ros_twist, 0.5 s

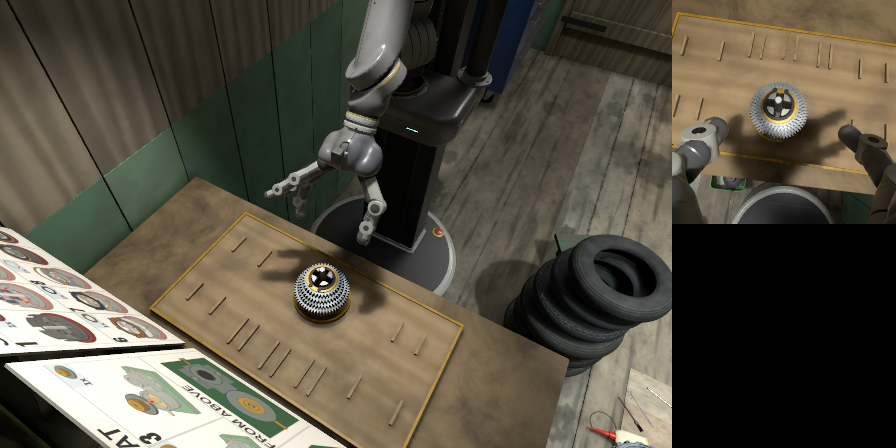R 536 90 209, 56 4 -82, 8 -100 1, 110, tips 0 -68 176, 30 125 157, 0 65 178, -30 125 157. Camera 1004 364 861, -55 -31 -77, -51 86 2

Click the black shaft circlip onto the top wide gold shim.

twist: {linear: {x: -0.011, y: 0.002, z: -0.005}, angular: {x: 0.02, y: -0.05, z: 0.01}}
gripper: {position: 0.110}
thumb: {thumb_x: 0.000, thumb_y: 0.000, thumb_z: 0.000}
index: {index_x: 0.000, index_y: 0.000, index_z: 0.000}
middle: {middle_x: 0.000, middle_y: 0.000, middle_z: 0.000}
ring: {ring_x: 0.000, ring_y: 0.000, ring_z: 0.000}
